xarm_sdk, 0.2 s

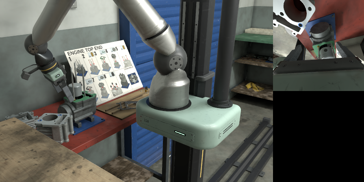R 245 -357 896, -38 5 -92, -21 -98 4, 110. Base. Camera 806 510 1273, -71 -62 -35, -65 76 -1
arm.set_servo_cartesian([245.3, -357.4, 896.5, 177.7, 22.4, -13.0])
arm.set_gripper_position(850)
base.move(0.0, 0.0, 0.0)

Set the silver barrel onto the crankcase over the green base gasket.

arm.set_servo_cartesian([263.1, -349.5, 891.3, 176.9, 18.2, -21.2])
base.move(-0.3, 0.0, 0.0)
